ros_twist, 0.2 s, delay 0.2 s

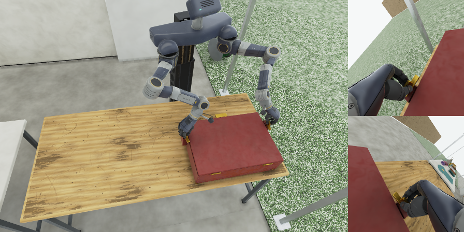R 464 -249 162, -1 -1 -100, 29 -96 1, 3, tips 18 42 123, 20 62 126, 4 57 125, -12 53 120, -27 55 109. L 594 290 161, 0 1 -100, -70 -71 -1, 2, tips 20 -41 124, 21 -61 126, 6 -56 125, -12 -51 119, -28 -54 109. Base. Camera 1043 -635 1262, -54 27 -80, 42 91 3

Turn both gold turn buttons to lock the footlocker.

right_twist: {linear: {x: 0.002, y: -0.002, z: 0.001}, angular: {x: 0.00, y: 0.00, z: 0.03}}
right_gripper: {position: 0.000}
right_thumb: {thumb_x: -0.006, thumb_y: 0.000, thumb_z: 0.005}
right_index: {index_x: 0.000, index_y: 0.000, index_z: 0.000}
right_middle: {middle_x: 0.000, middle_y: 0.000, middle_z: 0.000}
right_ring: {ring_x: 0.000, ring_y: 0.000, ring_z: 0.000}
right_little: {little_x: 0.000, little_y: 0.000, little_z: 0.000}
left_twist: {linear: {x: -0.001, y: -0.003, z: 0.000}, angular: {x: -0.01, y: 0.00, z: -0.03}}
left_gripper: {position: 0.000}
left_thumb: {thumb_x: -0.006, thumb_y: 0.004, thumb_z: -0.004}
left_index: {index_x: 0.000, index_y: -0.001, index_z: -0.005}
left_middle: {middle_x: 0.000, middle_y: 0.000, middle_z: 0.000}
left_ring: {ring_x: 0.000, ring_y: 0.006, ring_z: 0.001}
left_little: {little_x: 0.000, little_y: 0.000, little_z: 0.000}
cmd_vel: {linear: {x: 0.000, y: 0.000}, angular: {z: 0.00}}
